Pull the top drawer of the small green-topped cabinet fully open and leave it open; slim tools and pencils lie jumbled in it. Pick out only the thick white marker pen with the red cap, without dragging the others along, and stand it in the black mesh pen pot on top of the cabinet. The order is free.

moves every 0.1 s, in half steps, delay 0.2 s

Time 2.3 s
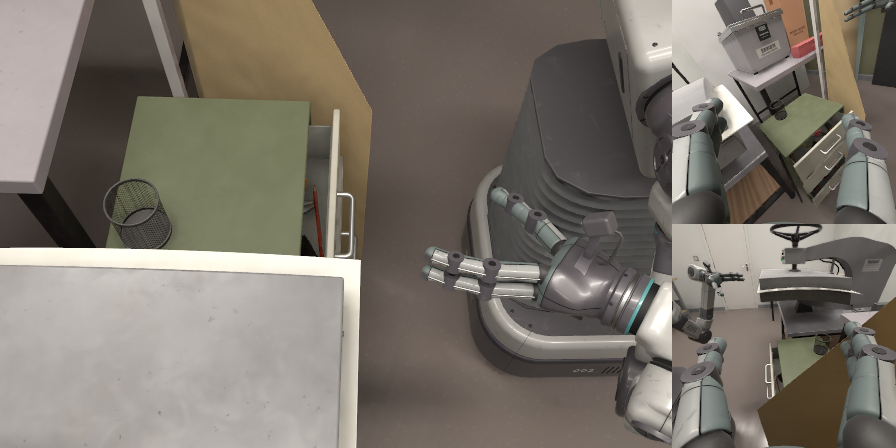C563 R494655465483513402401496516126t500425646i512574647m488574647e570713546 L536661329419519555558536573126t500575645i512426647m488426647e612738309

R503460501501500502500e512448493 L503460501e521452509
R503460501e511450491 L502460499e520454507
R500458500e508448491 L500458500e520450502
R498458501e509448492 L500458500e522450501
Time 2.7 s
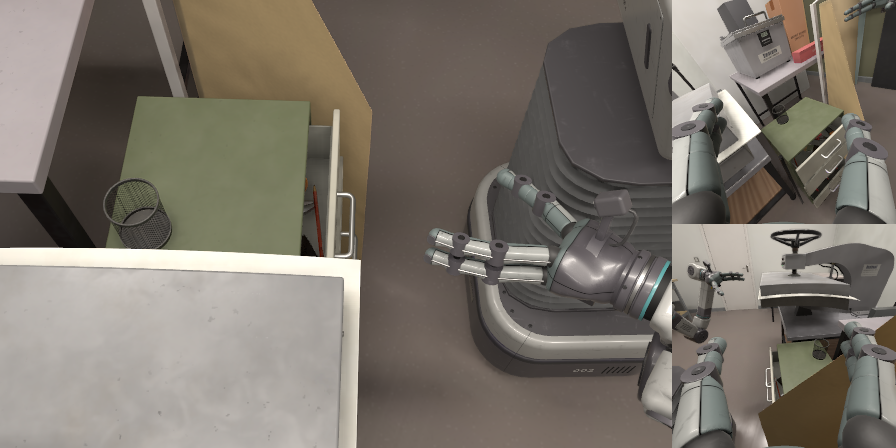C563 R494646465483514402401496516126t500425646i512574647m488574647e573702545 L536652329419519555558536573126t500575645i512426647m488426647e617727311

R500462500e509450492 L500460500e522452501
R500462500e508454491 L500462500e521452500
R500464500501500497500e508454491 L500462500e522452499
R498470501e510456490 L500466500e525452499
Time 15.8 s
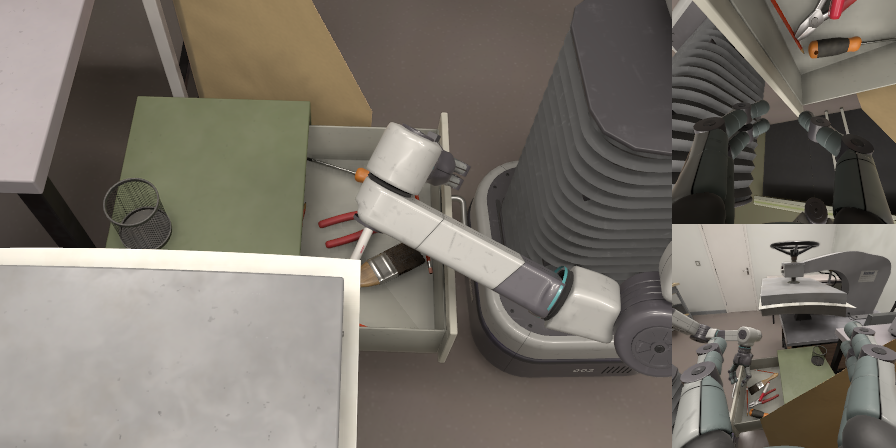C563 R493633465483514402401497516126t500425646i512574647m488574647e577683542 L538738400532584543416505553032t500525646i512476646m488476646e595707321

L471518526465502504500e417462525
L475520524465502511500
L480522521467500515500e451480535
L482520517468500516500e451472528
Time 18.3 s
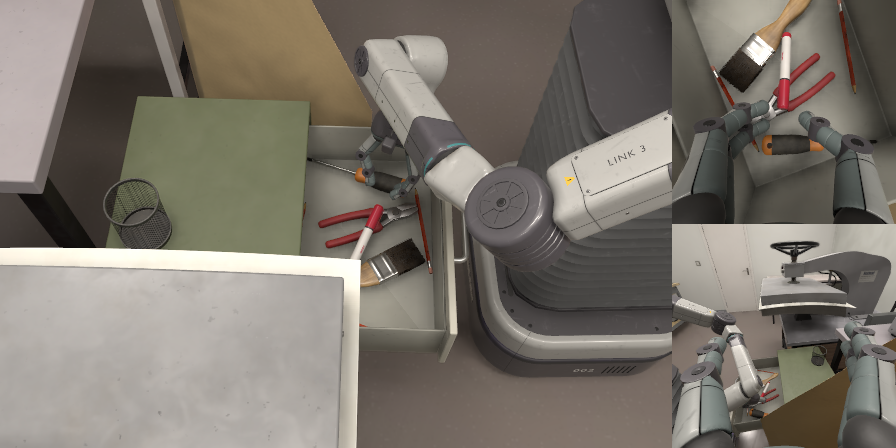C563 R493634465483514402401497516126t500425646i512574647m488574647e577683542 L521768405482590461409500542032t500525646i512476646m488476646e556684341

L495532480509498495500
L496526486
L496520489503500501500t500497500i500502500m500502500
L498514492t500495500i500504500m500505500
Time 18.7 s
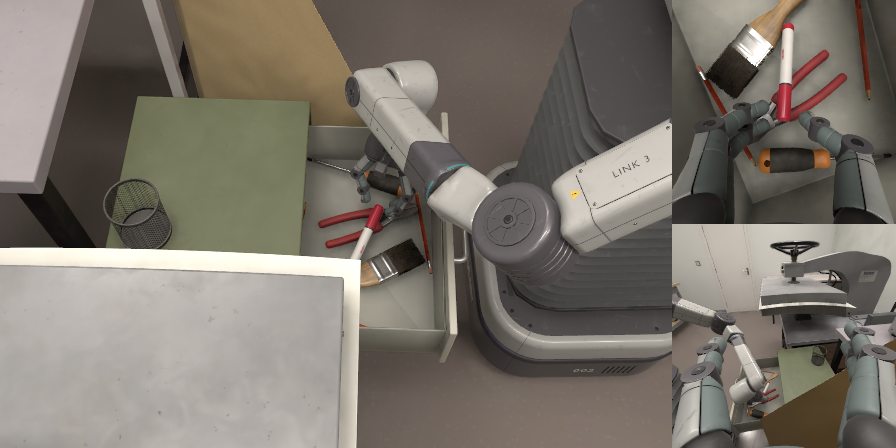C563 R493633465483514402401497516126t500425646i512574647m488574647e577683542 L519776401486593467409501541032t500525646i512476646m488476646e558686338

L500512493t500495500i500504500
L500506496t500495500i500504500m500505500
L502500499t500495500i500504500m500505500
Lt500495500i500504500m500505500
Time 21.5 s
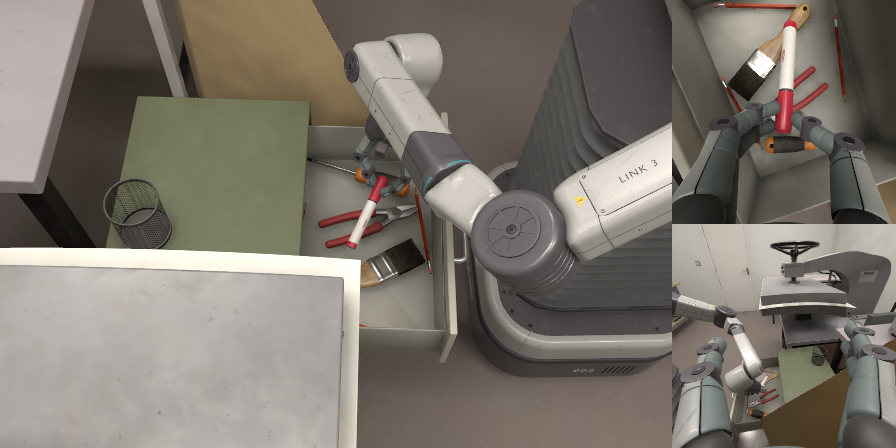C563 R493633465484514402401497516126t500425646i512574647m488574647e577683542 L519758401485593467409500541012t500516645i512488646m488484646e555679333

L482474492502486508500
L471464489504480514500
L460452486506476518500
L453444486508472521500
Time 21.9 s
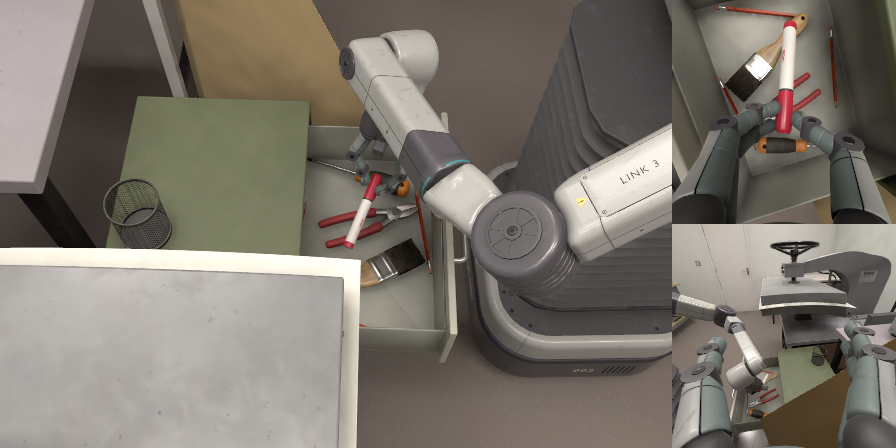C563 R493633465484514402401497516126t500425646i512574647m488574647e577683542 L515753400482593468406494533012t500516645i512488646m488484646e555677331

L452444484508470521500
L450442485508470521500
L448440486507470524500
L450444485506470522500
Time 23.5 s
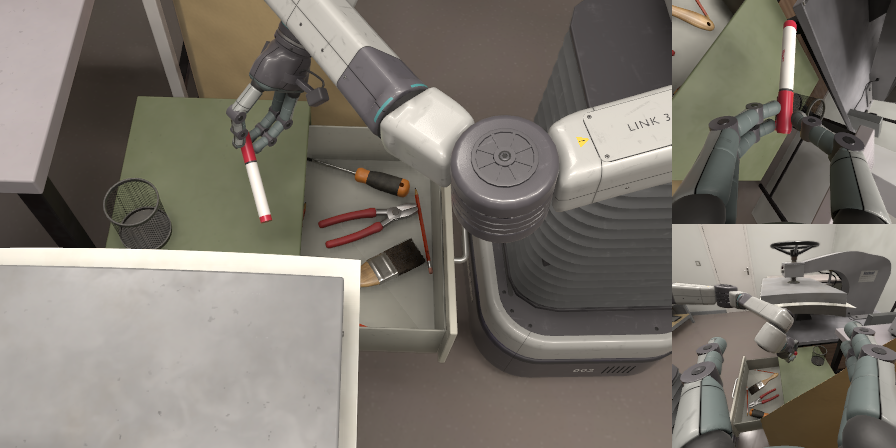C563 R493633465483514402401497516126t500425646i512574647m488574647e577683542 L466707389453573451444432452012t500516645i512488646m488484646e542648338

L453468486513476527500
L457472486518478527500
L460476486519478526500
L461478485519480526500
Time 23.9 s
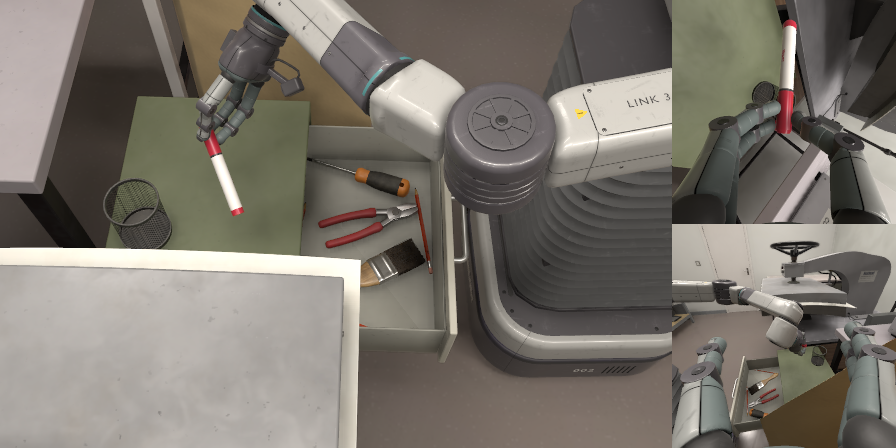C563 R493633465483514402401497516126t500425646i512574647m488574647e577683542 L455700387448568448469429437012t500516645i512488646m488484646e541644341

L464480486521480525500i500510496m500513495
L465482483523480524500e498494504
L469484486523482524500e498486504
L469484486524484525500
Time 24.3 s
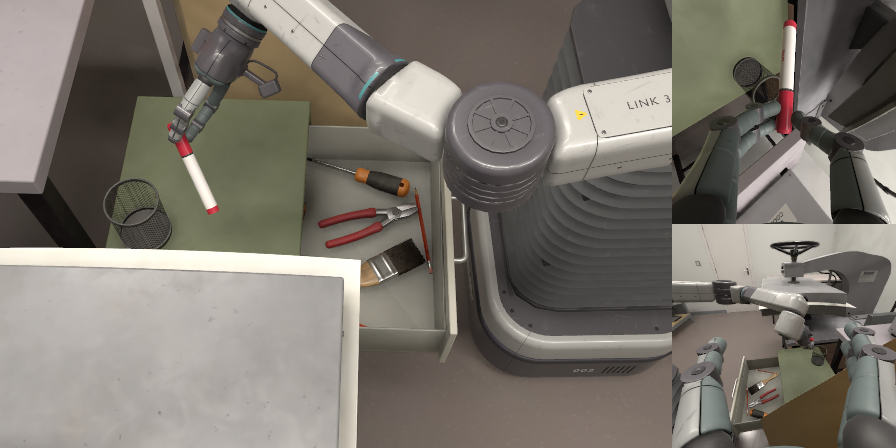C563 R493634465483514402401497516126t500425646i512574647m488574647e577683542 L446696384444566451493437423012t500516645i512488646m488484646e541644342

L470486485526484524500
L473492481525484523500
L471490482525484523500
L472490484527484523500
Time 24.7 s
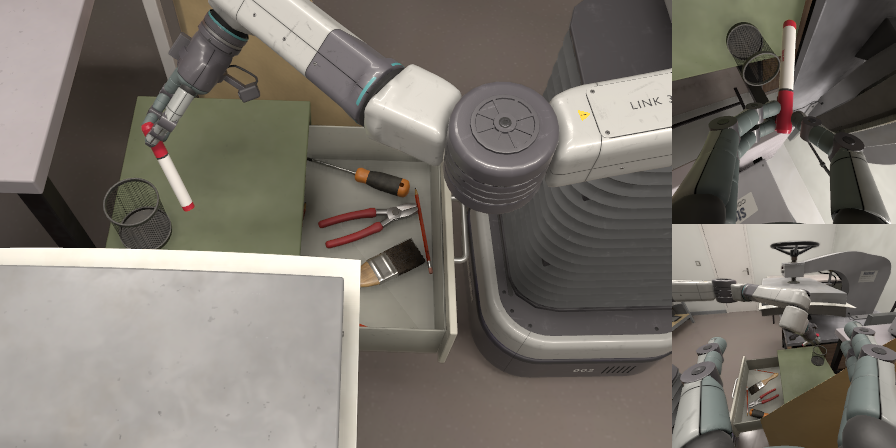C563 R493633465483514402401497516126t500425646i512574647m488574647e577683542 L439694381438564455514453413012t500516645i512488646m488484646e541644340

L473490485527484523500
L475492484527486523500
L477492483527486523500
L477492483526486522500
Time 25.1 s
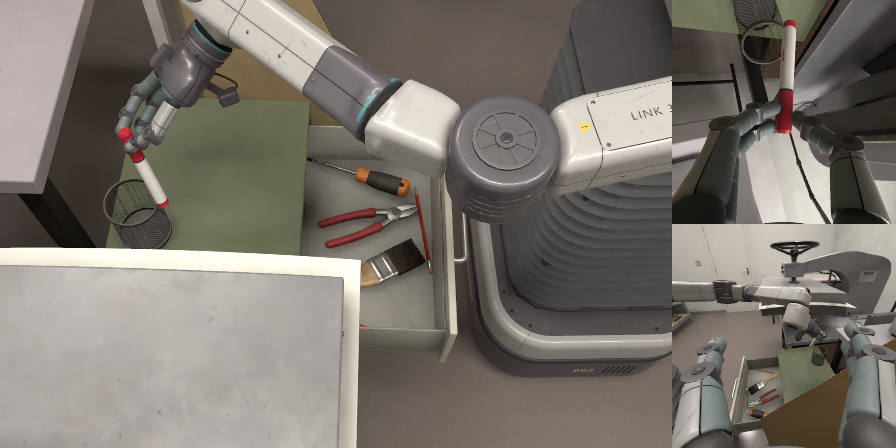C563 R493633465483514402401497516126t500425646i512574647m488574647e577683542 L432692378432562460532475408012t500516645i512488646m488484646e542646338

L480494486523488519500
L484496488519490517500
L491496492514494513500
L496494493508496507500
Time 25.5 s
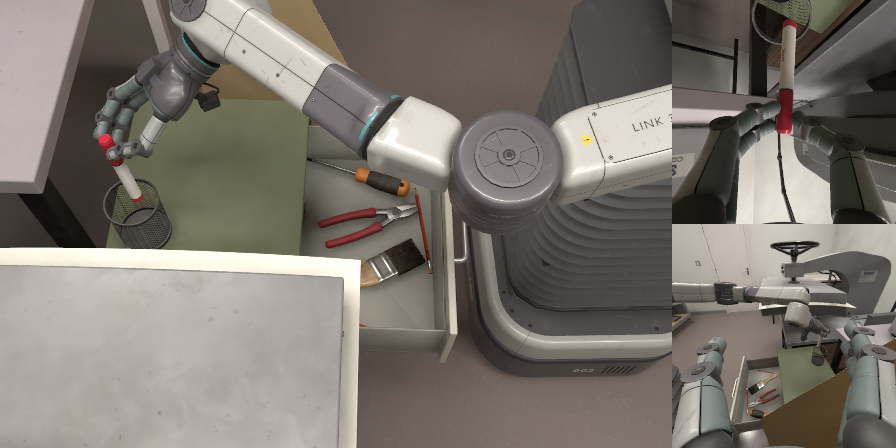C563 R493633465484514402401497516126t500425646i512574647m488574647e577683542 L427692375427558464542497409012t500516645i512488646m488484646e543648336

hold
L502496499501500502500
hold
hold
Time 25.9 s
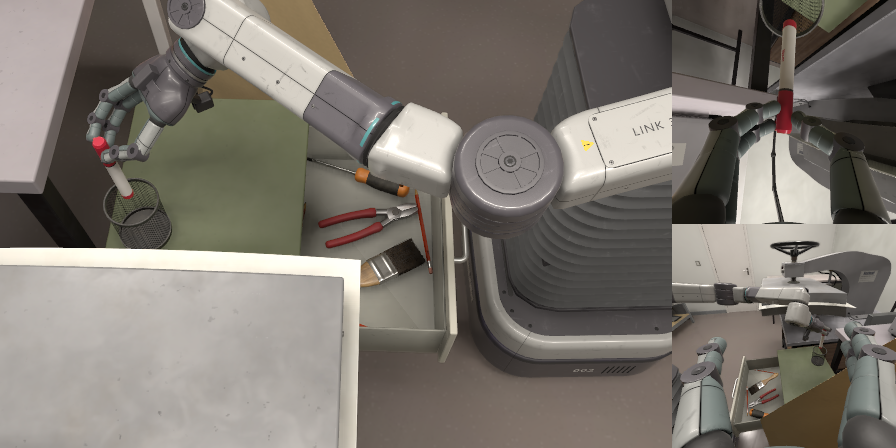C563 R493633465483514402401497516126t500425646i512574647m488574647e577683542 L426691375426557465544502410012t500516645i512488646m488484646e543648335

hold
hold
L503496498
L505494497
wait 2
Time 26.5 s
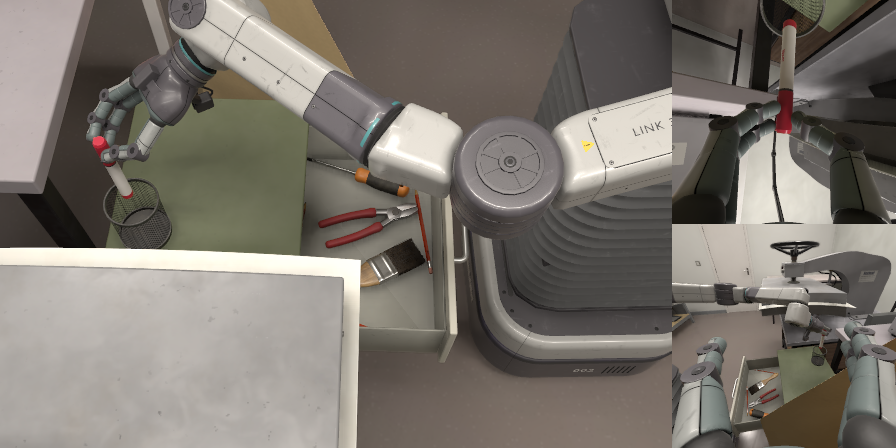C563 R493633465484514402401497516126t500425646i512574647m488574647e577683542 L426691375426557465544501410012t500516645i512488646m488484646e543648335

hold
L502508499
L502522499
L502544496
L502562496
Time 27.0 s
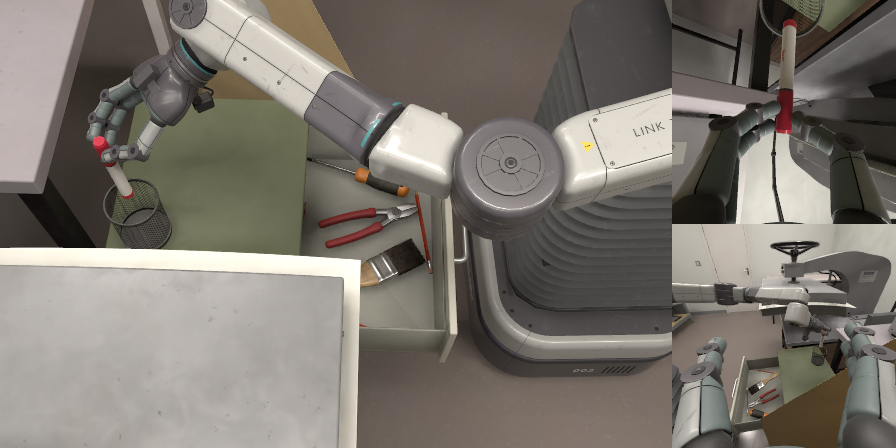C563 R493633465483514402401497516126t500425646i512574647m488574647e577683542 L426693375426557465544502410012t500516645i512488646m488484646e543649335

L502572496
L503572498
L504564495
L504550495
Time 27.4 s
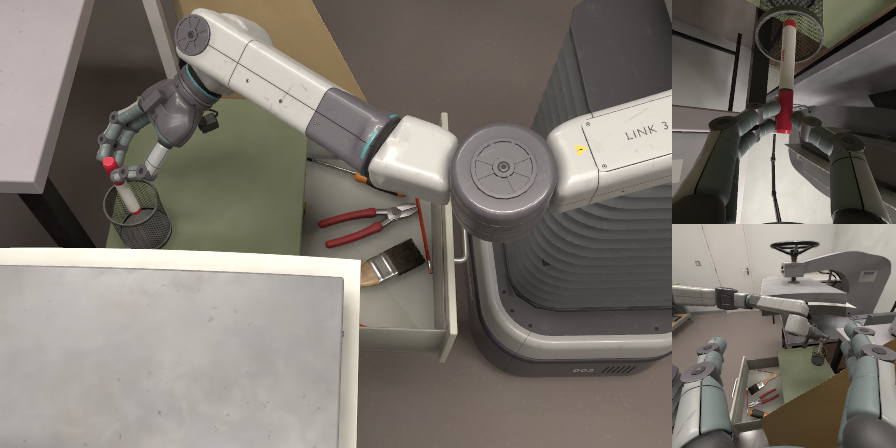C563 R493634465483514402401497516126t500425646i512574647m488574647e577683542 L426707374426557465544501410012t500516645i512488646m488484646e544656338

L503534498
L503520501
L503512498
L503508498
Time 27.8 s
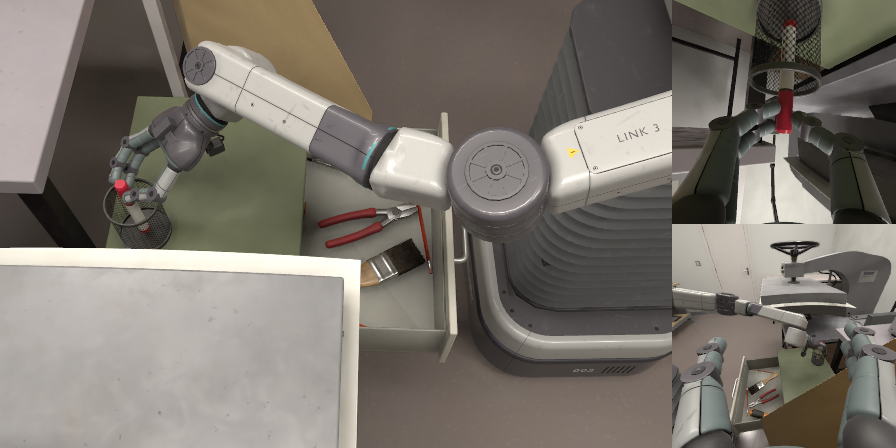C563 R493633465484514402401497516126t500425646i512574647m488574647e577683542 L426718374426557465544502410012t500516645i512488646m488484646e544660341

L503502498
hold
L502498496
hold
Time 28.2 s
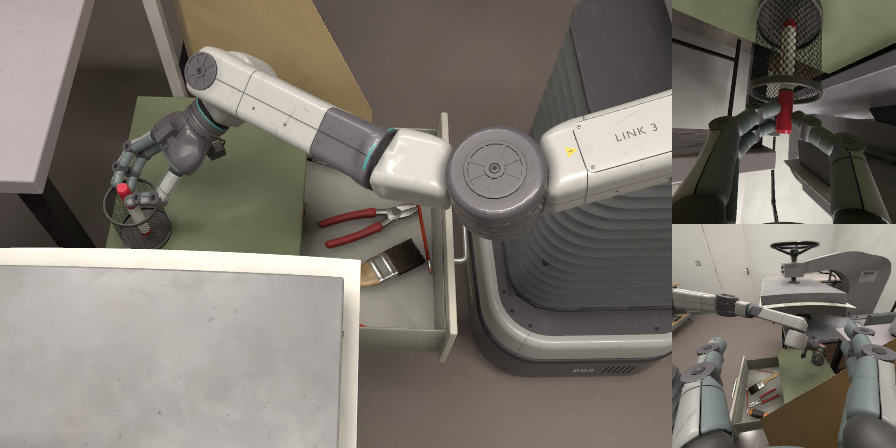C563 R493633465483514402401497516126t500425646i512574647m488574647e577683542 L426719374426557465544501410012t500516645i512488646m488484646e545660341

Lt500490496i500507497m500510496
Lt500497499i500503499m500504499
Lt500501500i500499500m500499500
Lt500501500
Lt500501500i500498500m500498500
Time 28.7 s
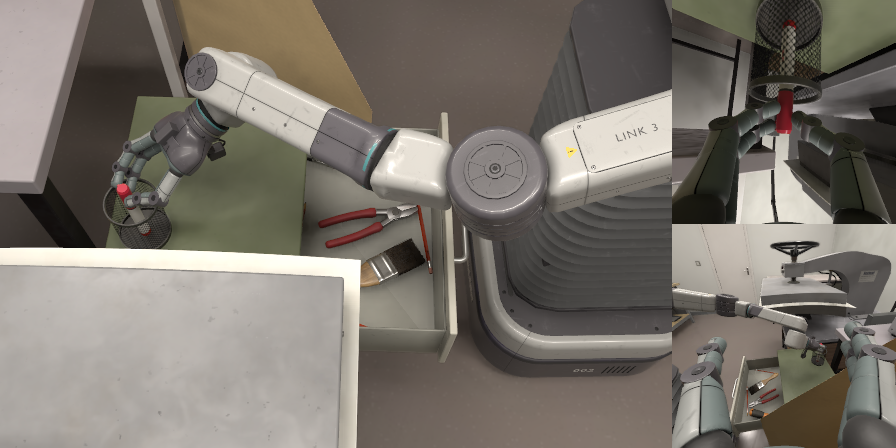C563 R493633465484514402401497516126t500425646i512574647m488574647e577683542 L426720374426557465544501410014t500517645i512488646m488484646e545660341

Lt500502500i500497500m500498500
Lt500505500i500493500m500494500
Lt500505500i500492500m500495500
Lt500503500m500498500
hold
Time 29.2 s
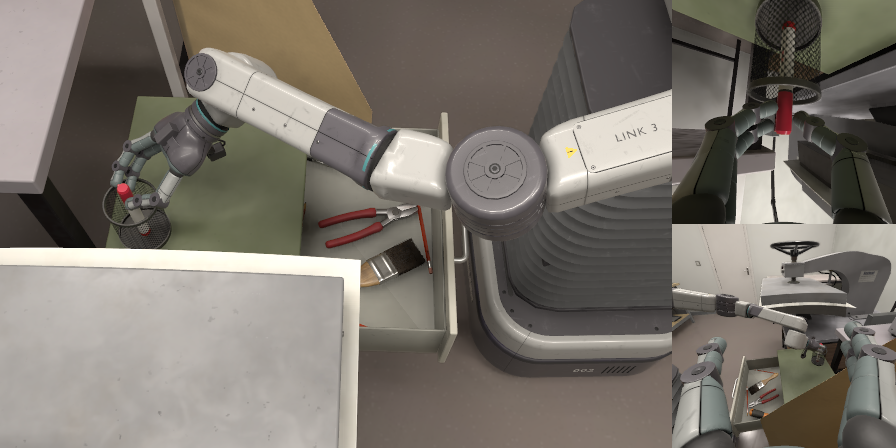C563 R493634465484514402401497516126t500425646i512574647m488574647e577683542 L426720374426557465544501410023t500521645i512483647m488479646e545660341

Lt500503500i500496500m500498500
L507492500t500508500i500492500m500492500e497492506
L516486504t500509500i500491500m500491500
L527474507
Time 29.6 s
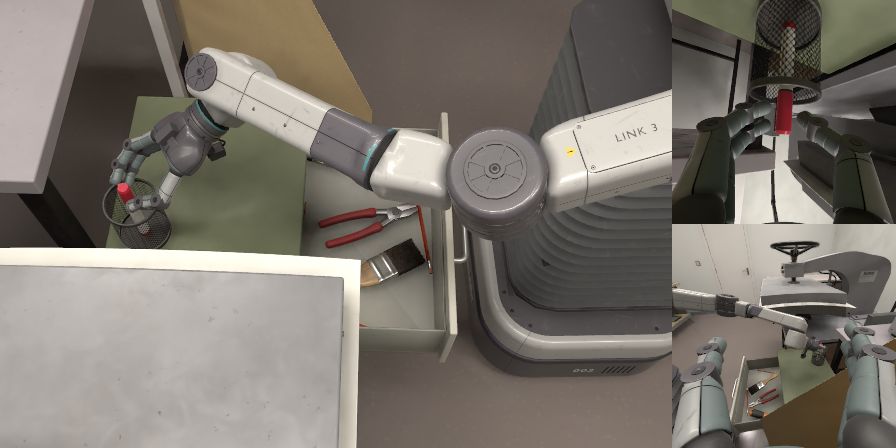C563 R493633465484514402401497516126t500425646i512574647m488574647e577683542 L426720374426557465544501410031t500524645i512477647m488477646e544660341

L538466506i500497500m500497500
L545462502
L553460495
L559458482
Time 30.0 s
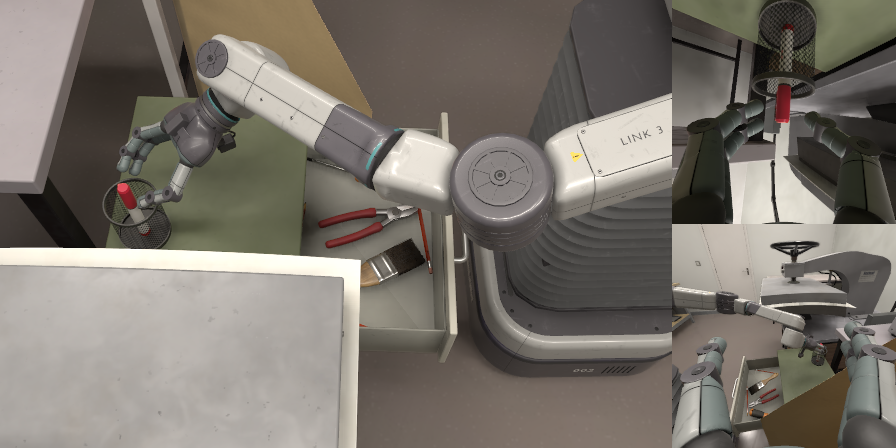C563 R493634465484514402401497516126t500425646i512574647m488574647e578683542 L432714376425557465544502410046t500532645i512469647m488469646e546657333

L562458471
L558462469
L547470473
L533480481e515504473
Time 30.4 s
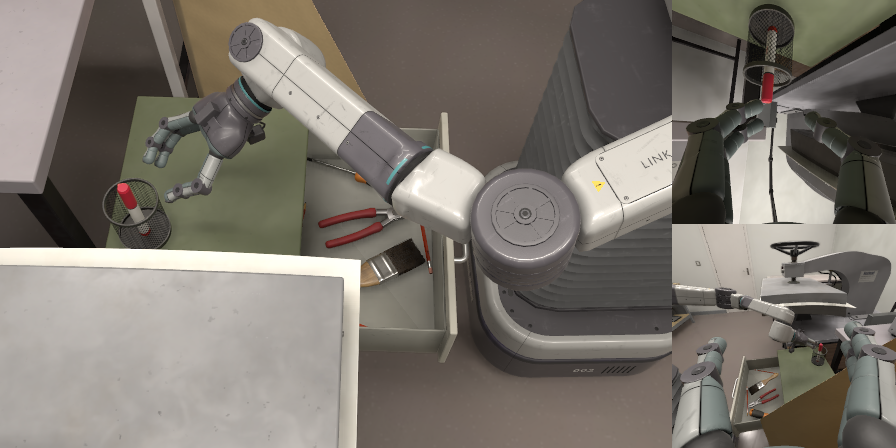C563 R493633465484514402401497516126t500425646i512574647m488574647e578683542 L445706372425557465543502410046t500532645i512469647m488469646e550655320

L521486488
hold
hold
hold
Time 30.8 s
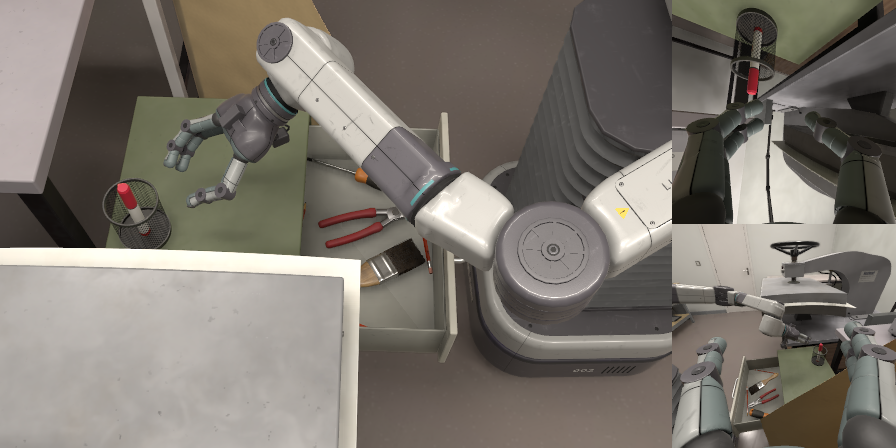C563 R493633465484514402401497516126t500425646i512574647m488574647e577683542 L451702368425557465544502410046t500532645i512469647m488469646e553655315

hold
hold
hold
hold
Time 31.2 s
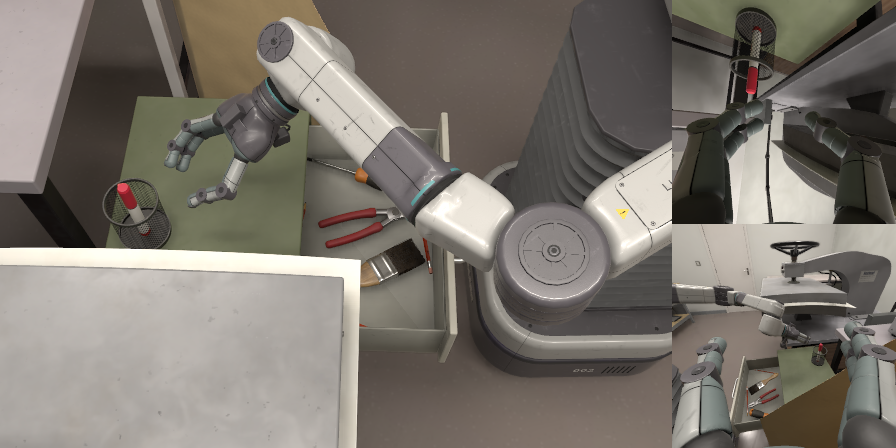C563 R493633465484514402401497516126t500425646i512574647m488574647e577683542 L451702368426557465544502410046t500532645i512469647m488469646e553655315

hold
L503496498
hold
hold
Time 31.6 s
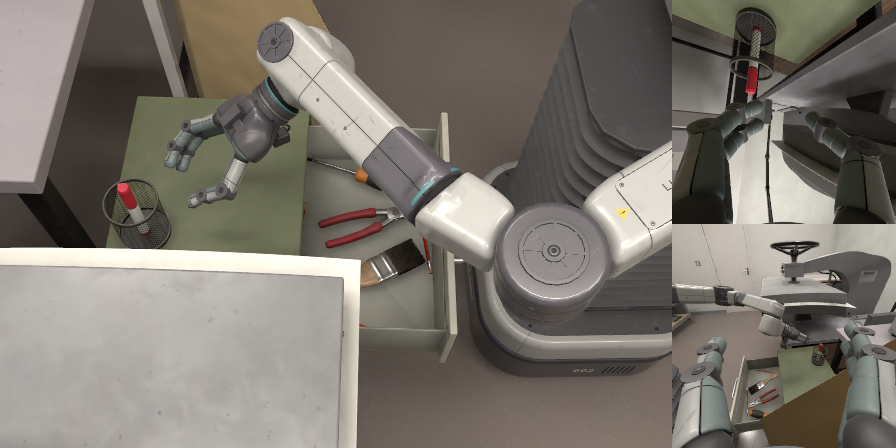C563 R493633465484514402401497516126t500425646i512574647m488574647e577683542 L451702368426557465544501410046t500532645i512469647m488469646e553655315

hold
hold
hold
hold
hold
hold
L502498499
done
